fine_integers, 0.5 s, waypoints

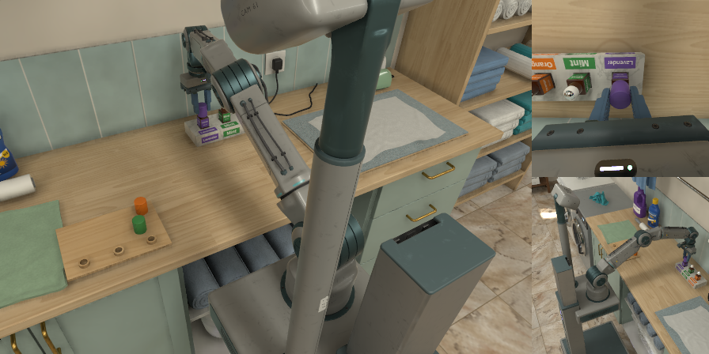R 740 -29 107, 0 0 -100, -7 100 0, 30. Base. Camera -323 397 778, 64 -41 -64, -51 -86 4
74035,-2933,10708,1156,-31360,28,2987,0,0,0

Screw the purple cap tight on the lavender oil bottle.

74047,-2936,10893,1177,-31359,31,4206,-1,2,1
